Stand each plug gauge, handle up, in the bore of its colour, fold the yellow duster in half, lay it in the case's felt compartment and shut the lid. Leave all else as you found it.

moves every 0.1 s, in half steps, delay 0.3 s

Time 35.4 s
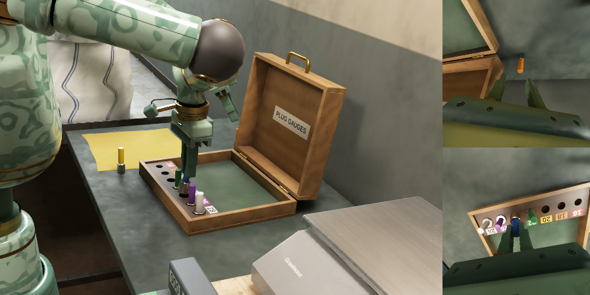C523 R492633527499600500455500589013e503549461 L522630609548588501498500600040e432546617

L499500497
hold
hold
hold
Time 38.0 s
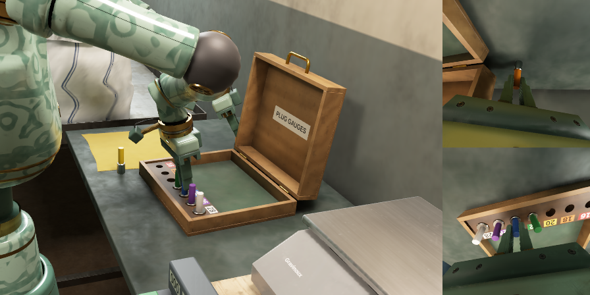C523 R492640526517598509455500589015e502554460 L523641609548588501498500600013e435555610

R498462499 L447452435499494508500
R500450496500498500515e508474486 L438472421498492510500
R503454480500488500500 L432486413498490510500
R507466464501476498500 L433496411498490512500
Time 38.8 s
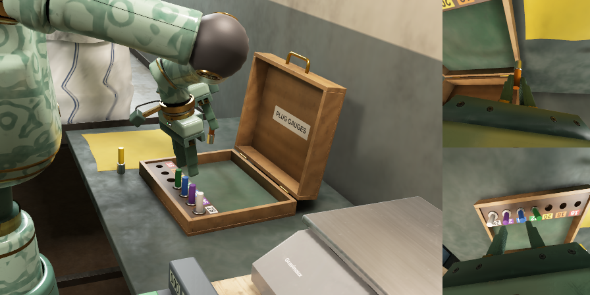C523 R493627520516598512441500581040e504544450 L502627581539592504489500599013e434537617

R503488482 L434506413498492512500e532498461
R502496494500498500500 L440512420499492508500
L455522438500496506500
L470526461
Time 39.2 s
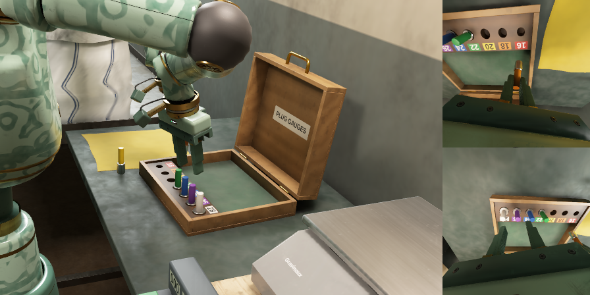C523 R494623514514598514431500572040e504540442 L488628562531595505481501598013e439537611

L486516482500500500500
R498498499 L494504493
hold
hold
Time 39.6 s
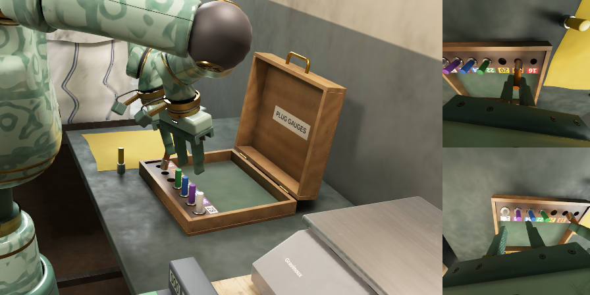C523 R494623514514598514431500572040e504540442 L481632552528596506479500598013e442541606

L504500501
L507504503
L507506503
L506508502
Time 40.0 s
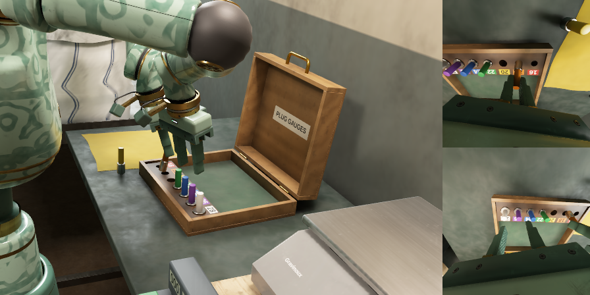C523 R494623514514598514431500572040e504540442 L481633552528596506479500598013e442541605

L504508500
L503506499501500496500
L499504502504500484500
R500500500 L496504500505500476500
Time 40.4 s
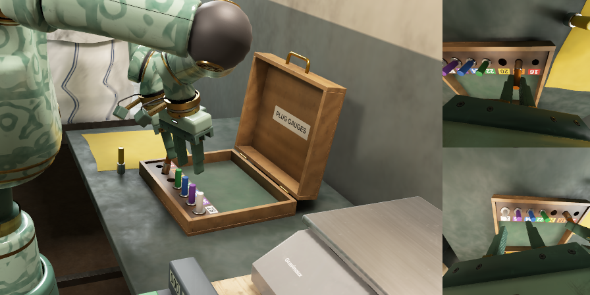C523 R494623514514598514431500572040e504540442 L482635553528596506479500598013e442542605

L492504499505500474500
L490508498504500478500
L493516497502500488500
L494520498
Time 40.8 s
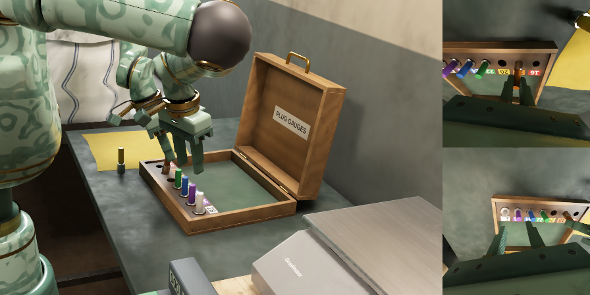C523 R494623514514598514431500572040e504540442 L481636552542590509479500598013e441546605

L496514499
hold
hold
L500500500500500500500
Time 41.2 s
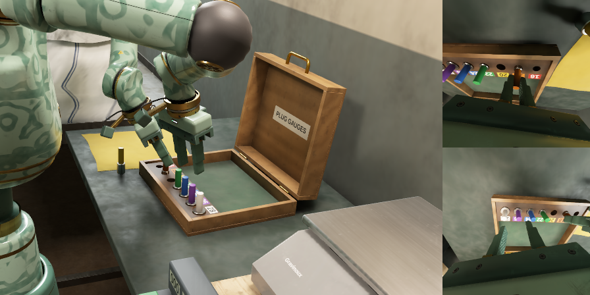C523 R494623514514598514431500572040e504540442 L480639552547588511478500598013e440551605

hold
L500498500
hold
L500498500500500500512
L498498499499500502500
L498500499
L498494499497500501500
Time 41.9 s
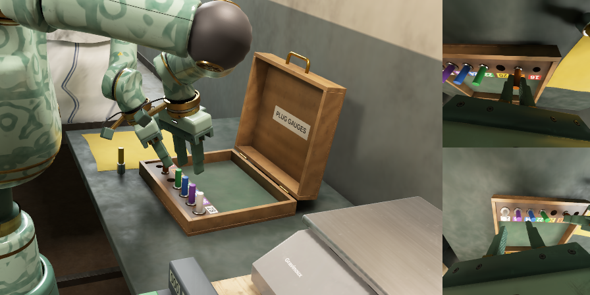C523 R494623514514598514431500572040e504540442 L480639552547587511478500598013e440551605

L498484499
L500466500
R497500501 L499452502
R485502516 L500450528499498502500
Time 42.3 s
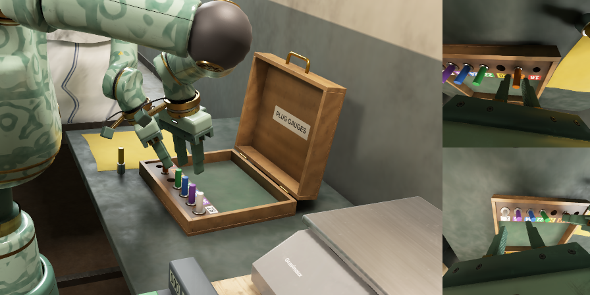C523 R494623514514598514431500572040e504540442 L480638552546588509479501598025e440550606

R470504536 L502458563500494506515e478448547
R453506557 L504472591497492507500e464452557
R439506571 L506486605496492509500
R432508577 L503496610496490511500
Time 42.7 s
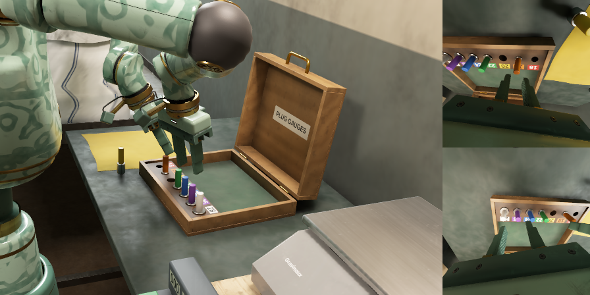C523 R493623515514598514431500572040e504540444 L480629554546588510478501598025e439544610

R432508579 L503500610496490511500
R432508579 L506500609498490512500e447492544
R430508578 L504500608497488514500e447498540
R431508576 L504500608495488513500e460494528
